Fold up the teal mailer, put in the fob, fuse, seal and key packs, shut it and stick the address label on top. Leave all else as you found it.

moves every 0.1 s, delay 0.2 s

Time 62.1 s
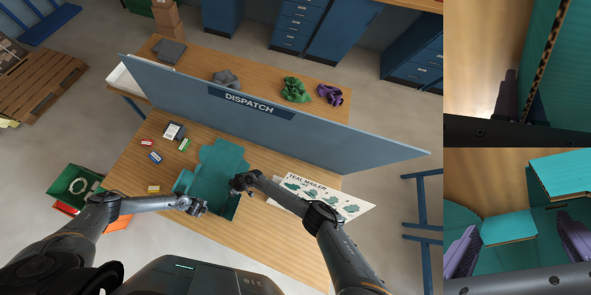C569 R515739274491599505459501409094e580636235 L470753243517598495541498591007e396638245 E510569

R490488476497499499500
R490490474497499498486
R489493473497500498500
R488498470497500498493
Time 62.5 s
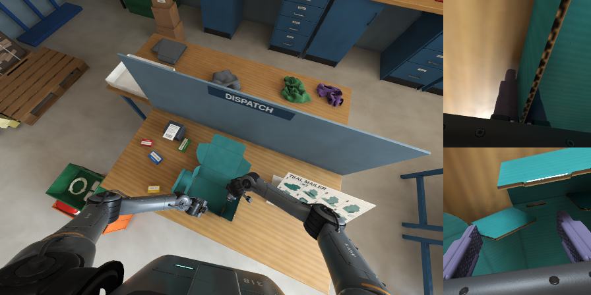C569 R512734268494600504459501409094e581637233 L470753243517598495541498591007e396638245 E510569

R489503473497500498500
R490506475497499498500e491505497
R492508478
R493509482498500499500
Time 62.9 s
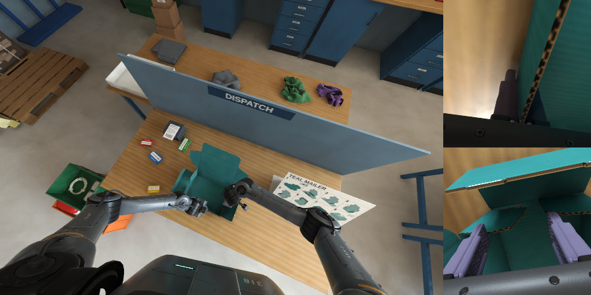C569 R507732257498600502458501409074e578639229 L470753243517598495541498591007e396638245 E510569

R495510488
R496510493498500499500
R499508498
R499508500
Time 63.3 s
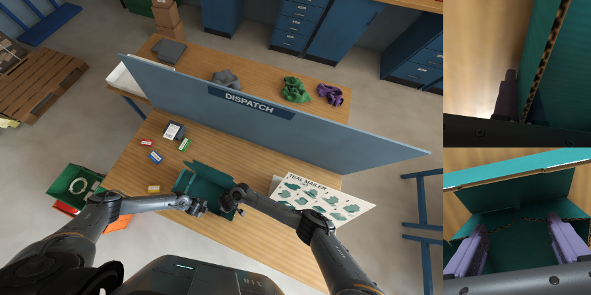C569 R504735251500600501459501409073e575641228 L470753243517598495541498591007e396638245 E510569

R496508501
R492508503
R490508504
R490508504
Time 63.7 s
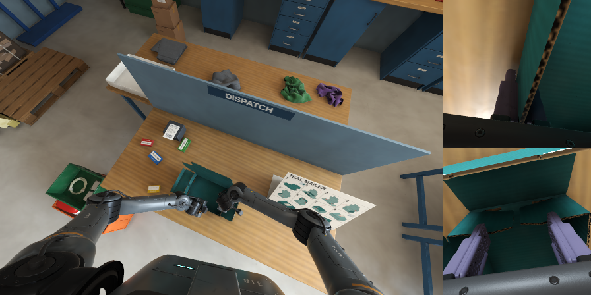C569 R501735252500600500459500409074e572641229 L470753243517598494541498591007e396638245 E510569

L502504499499500500500
R497507501 L503499498499500500533
L504498498
R498506500 L504498498500501500500
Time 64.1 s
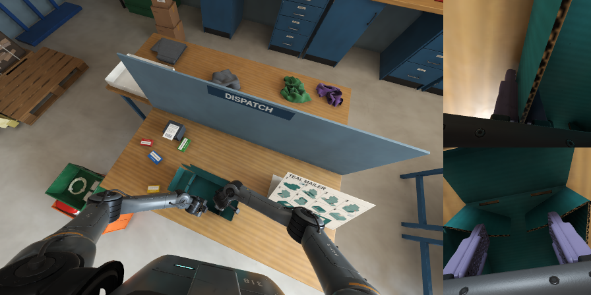C569 R498735253501600499459500409075e567642230 L470752243516598492541501591007e396638246 E510569

hold
hold
hold
L498500500
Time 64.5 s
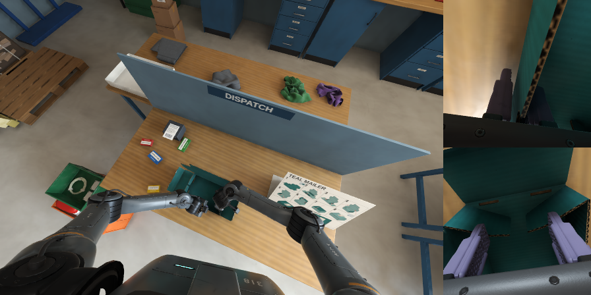C569 R498735253501600499459500409074e567642230 L471752243516598492541501591024e396638246 E510569

hold
L498495500500500500520
L495472502
L489447504501499500500
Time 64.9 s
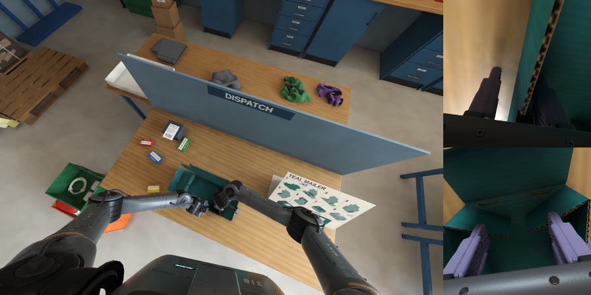C569 R498736253500600500459500409074e567642230 L471752243516598492542501591047e397638246 E510569

L479441511502492500500
L469448517503484500500
L457461525505474500500
L447474532506465499500e454459487
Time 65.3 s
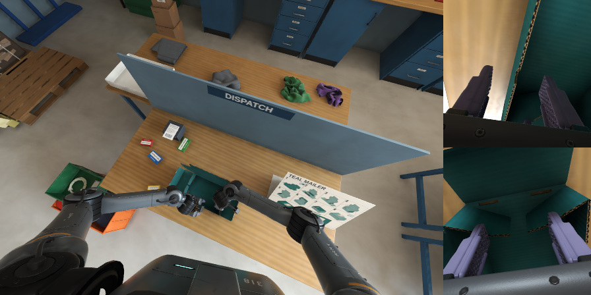C569 R498736253500600500459500409074e567642230 L465730246516599495534499594060e384631247 E510569

L442479536507461499500e458456486
L442480538507462499500e465458486
L446487541504464494500e473461490
L452495546500466488500
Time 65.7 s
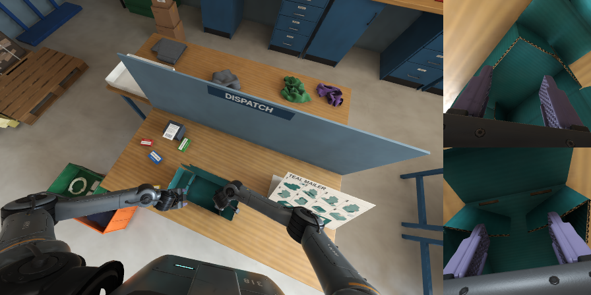C569 R498736253500600500459500409074e567642230 L445719258516598511490491599060e365614242 E510569

L460504552496470482500
L468510555493475476500
L471513558493476473500
L473516555493477474500
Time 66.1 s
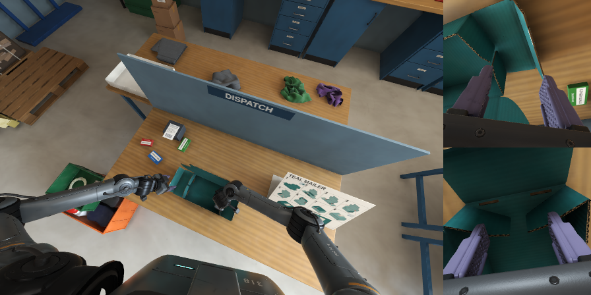C569 R498736253500600500459500409074e567642230 L423718281527594520438501578060e356600239 E510569

L482531538494484481500
L491546521497491489500
L499551506499496495500
L501544500
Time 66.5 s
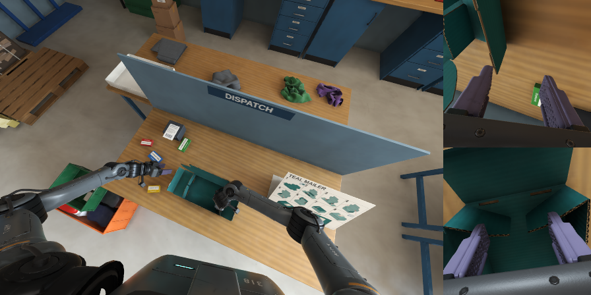C569 R498736254500600500459500409074e567642230 L414726301549584522424530557060e361607242 E510569

L501526498
hold
L499501499
hold
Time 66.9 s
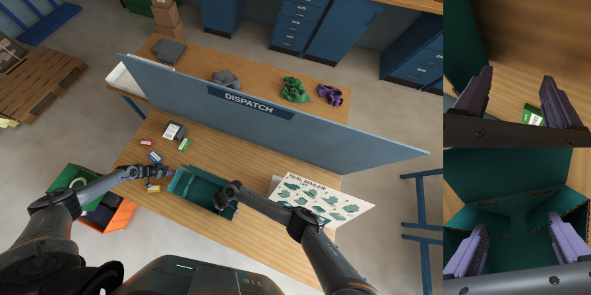C569 R498736254500600500459500409074e567642230 L414743302553582523423534554060e373622244 E510569

hold
hold
L511512493502497504500
L521521486503495506500
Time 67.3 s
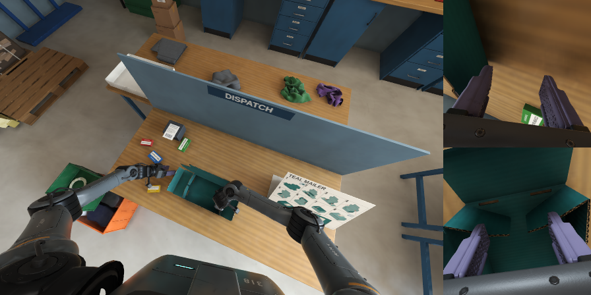C569 R498736254500600500459500409074e567642230 L414744302552582523423534554060e373622244 E510569

L523517485501497504500e507510494
L513504493
L511495496499502497500
L512489496498503494500
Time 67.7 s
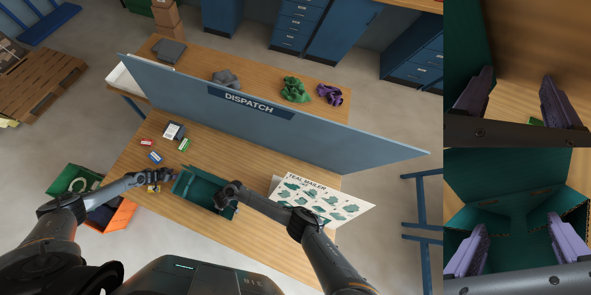C569 R498736254500600500459500409074e567642230 L421749298546584528419527551059e375625241 E510569

L512486495498503495500
L512485495
L513482493
L513479493
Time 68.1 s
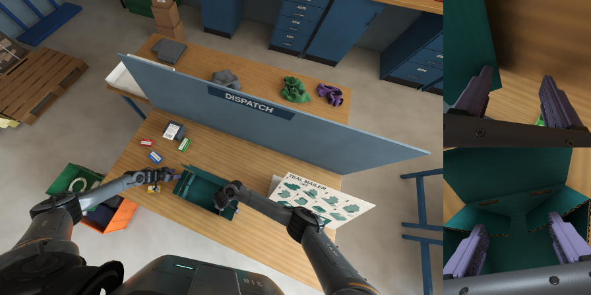C569 R498735254500600500459500409076e567642230 L425744297551582524422533553059e373623242 E510569

L515480492
L519483490
L524488488
L528492487
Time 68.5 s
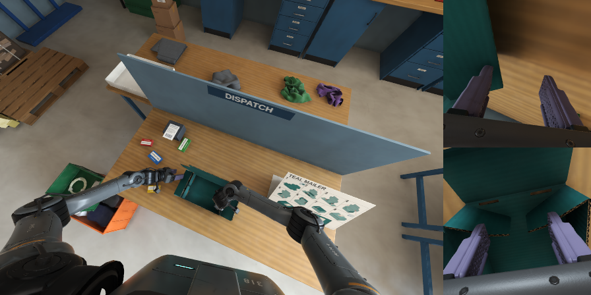C569 R498735254500600500459500409074e567642230 L431736294551582524422533553060e368618240 E510569

L529497486
L527501487
L526502487e507508501
L525500488
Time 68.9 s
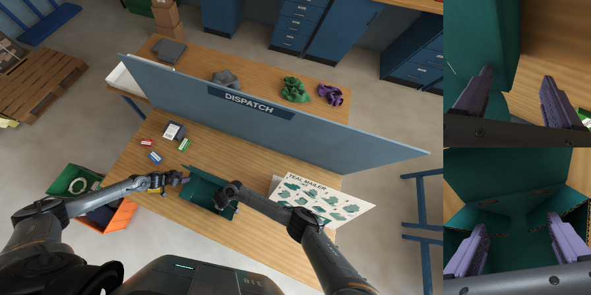C569 R498736254500600500459500409074e567642230 L442733289552582524422533553060e368619238 E510569

L522499490
L519501491500500501487
L510506494501498504500
L503510496503495508478
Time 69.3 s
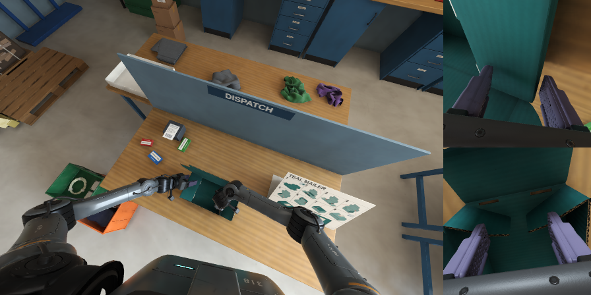C569 R498735254500600500459500409074e567642230 L453733284552582524422533553060e371622238 E510569

L497514498505494511500
L494517499506493512468
R503505497 L494517499505493512500
R507504496500499500500 L497518496504494511484
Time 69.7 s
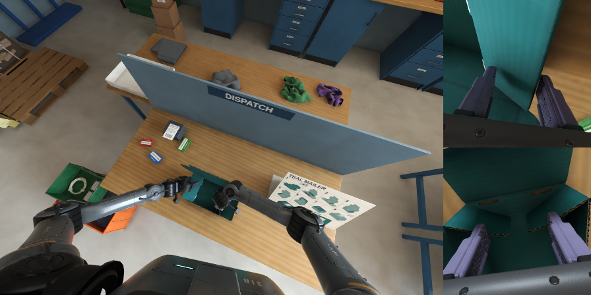C569 R498736254500600500459500409074e567642230 L453737284538586533415519549045e374626236 E510569

R510504494 L498519496503495509500
R511503493 L498519496502497508500
R510502494 L497521497501498505500
R508502495 L497520498
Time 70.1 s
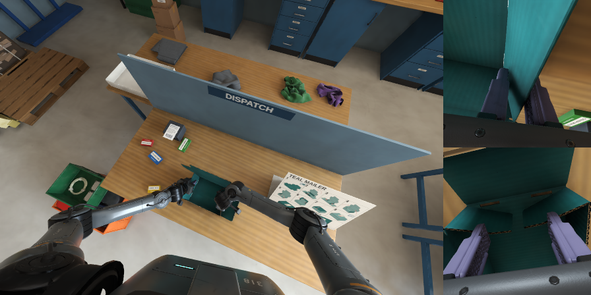C569 R499735253500600500459500409073e570642230 L451742284523588541409504542024e379632233 E510569

hold
L498507499
hold
L498503500500501501490
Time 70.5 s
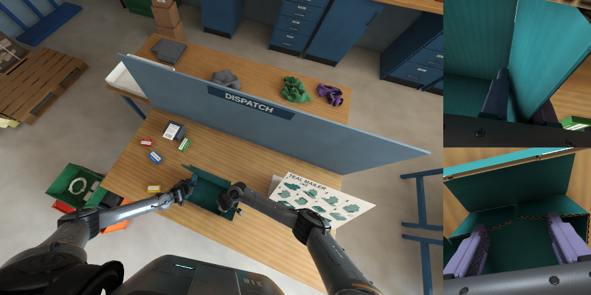C569 R502735252500600500459500409074e572641229 L450747284519588543408501540023e383635232 E510569

L498503500500501501490
L498503500500500501490
hold
hold
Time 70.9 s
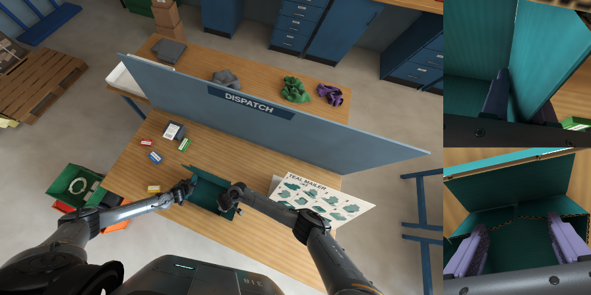C569 R502735252500600500459500409074e572641229 L450748284519588543409501541023e383635232 E510569

L500501499500500501492
L500501499500501501492
L501501499500501500493
L501501498500501500493
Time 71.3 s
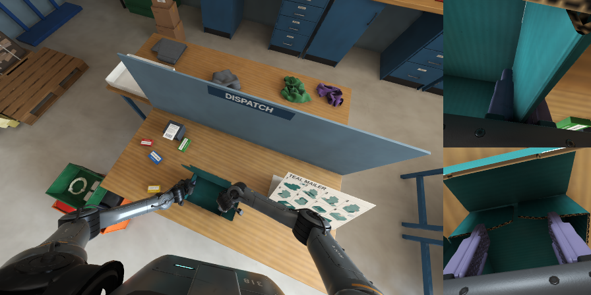C569 R502735252500600500459500409074e572641229 L450748284519589543408500540014e383635232 E510569

L501501498500501501493
hold
L501501498499501500500
hold
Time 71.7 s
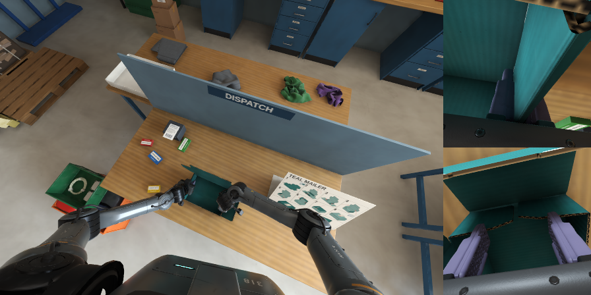C569 R502735252500600500460500409074e572641229 L449748284519588543408500540012e383635232 E510569

hold
hold
hold
hold
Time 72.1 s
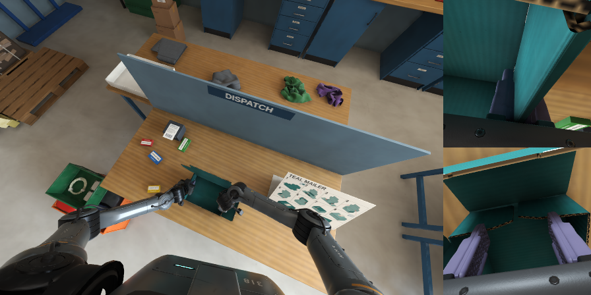C569 R502735252500600500460500409074e572641229 L449748284518588543408500540012e383635232 E510569

L500502499499501500508
L499504499
L499505499
L499506499
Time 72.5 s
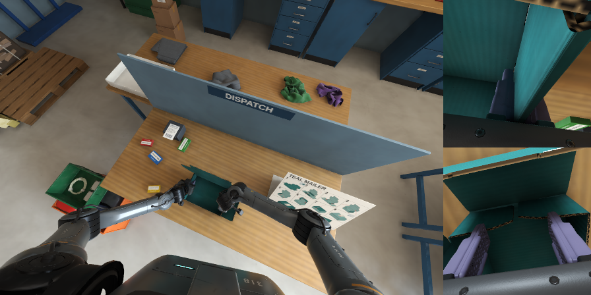C569 R502735252500600500460500409074e572641229 L449748284518588543408500540012e383635232 E510569

L499507499
L499508499500501500508
L499509499
L499511499
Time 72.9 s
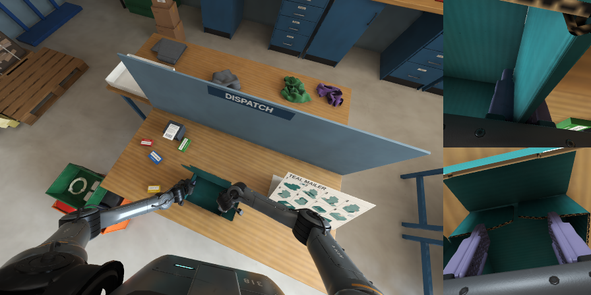C569 R502735252500600500460500409074e572641229 L449749284519589542408500540014e383635232 E510569

L499512499
L499514500
L500515500501501499500
L500515500
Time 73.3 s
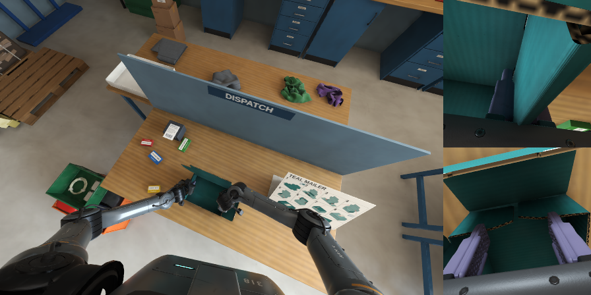C569 R502735252500600500460500409074e572641229 L449750284518589542408500540014e384636232 E510569

L500515500
hold
hold
R507474495500502501486e511499497 L501509499
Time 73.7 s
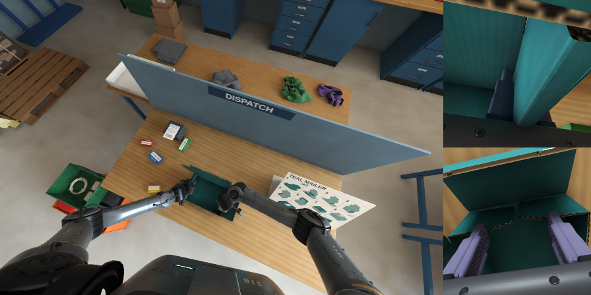C569 R502735252500600500460500409074e572641229 L449751283517590540408500540014e385636232 E510569

R514449493502506502500e522498490 L502506497503500499500
R522454492507521505500 L502505497
R525472489511536508500
R526483488512538508500e553484469
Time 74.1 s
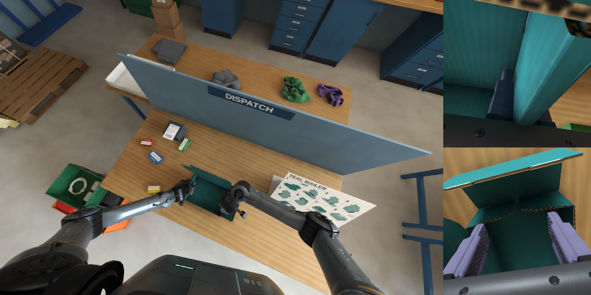C569 R505721250498600503452502412074e577641227 L449750283517590540408499540014e384636232 E510569

R523487491511533507500e548476484
R521490493510530507500e542472495
R523496492508526509500e538469504
R526502494507523511500e533469508
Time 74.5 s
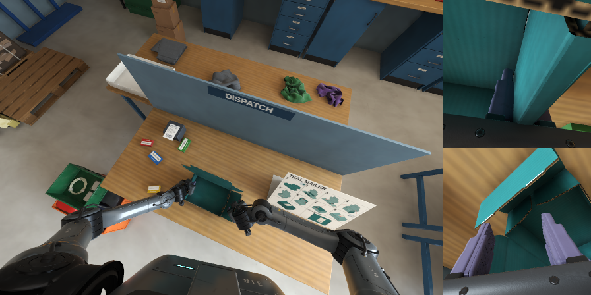C569 R516715246493597522414506449060e598635214 L449751283517590540408500540013e384636232 E510569

R528505496507521511500
R530507496507522513500
R540513496509527518500
R550521497511531521500
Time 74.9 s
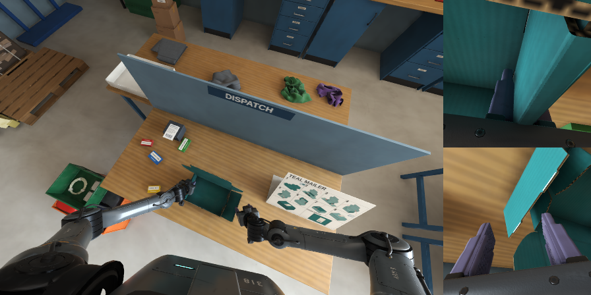C569 R527715244489593535402495483060e612624215 L449751283517590540408500540013e384636232 E510569

R541535498510525516500e502504476
R523548499506514510500e486518492
R507551500503506505500e477525500
R501546499e476524501 L500506498503499498500
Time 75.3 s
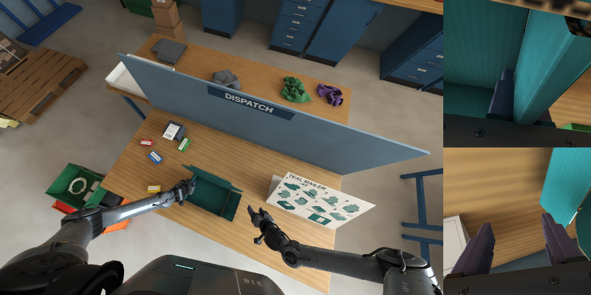C569 R543724243484584551405472516060e617620204 L449751283517590540408500540014e384636232 E510569

R498528499e483516501
R500510498e494505501
R502501498
hold
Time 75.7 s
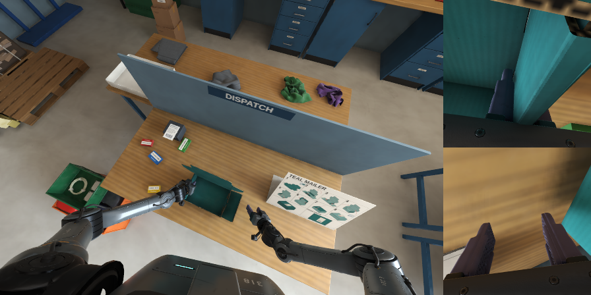C569 R544743244482582555408467520060e608630204 L450751283517590540408500540013e385636232 E510569

hold
hold
hold
R500501498
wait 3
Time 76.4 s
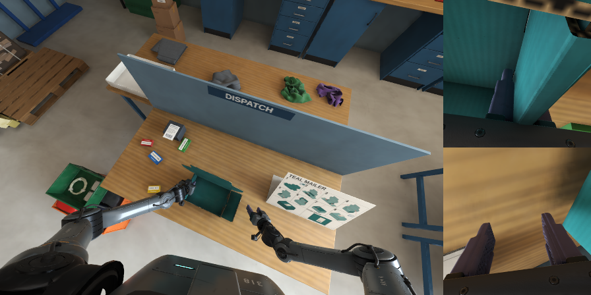C569 R544743244483582554408467520060e608630205 L450751283517590540408500540014e385636232 E510569

R484505505
R468510511500501500500
R470507510
R485502504
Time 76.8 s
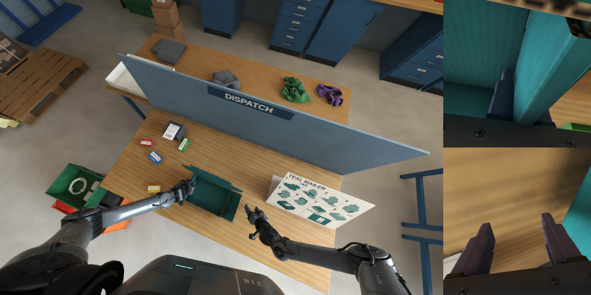C569 R539745245483582555408467520060e606631205 L450751283517590540408500540014e384636232 E510569

R492494502e498501506
R490488503
R488483503
R488480502
